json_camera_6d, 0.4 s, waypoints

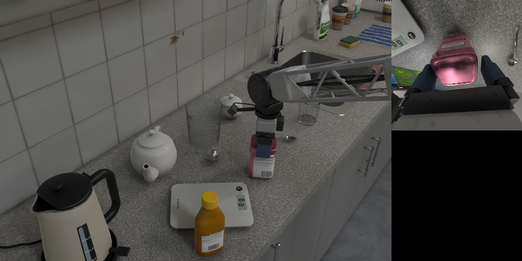R 201 38 1183, 1 83 56, 18 -55 82, 94. Camera 802, -1 -83 -56
{"arm": {"position": [0.201, 0.038, 1.183], "rotation": [-0.983, -0.096, 0.155, 0.182, -0.549, 0.816], "gripper": 0.094}}

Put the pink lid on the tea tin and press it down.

{"arm": {"position": [0.201, 0.027, 1.175], "rotation": [-0.983, -0.095, 0.154, 0.181, -0.552, 0.814], "gripper": 0.094}}
